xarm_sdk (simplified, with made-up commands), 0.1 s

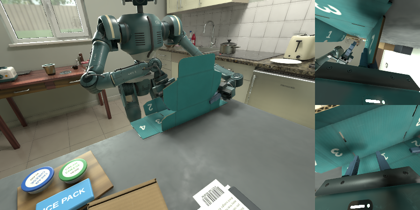R 450 -64 869, 40 22 -89, -2 97 23, 49. L 522 117 867, 0 -94 -33, 100 0 1, 3. Base. Camera 948 -443 1203, -76 44 -47, 52 85 -4
right.set_servo_cartesian([450.3, -63.9, 868.9, 165.3, 23.3, 175.2])
right.set_gripper_position(380)
left.set_servo_cartesian([521.9, 116.8, 866.6, 177.5, 70.8, 87.5])
left.set_gripper_position(20)
base.move(0.0, 0.0, 0.0)

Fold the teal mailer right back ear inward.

right.set_servo_cartesian([449.4, -109.8, 872.4, 156.8, 20.3, 173.1])
right.set_gripper_position(106)
left.set_servo_cartesian([520.9, 114.1, 860.7, 178.5, 70.4, 88.5])
left.set_gripper_position(1)
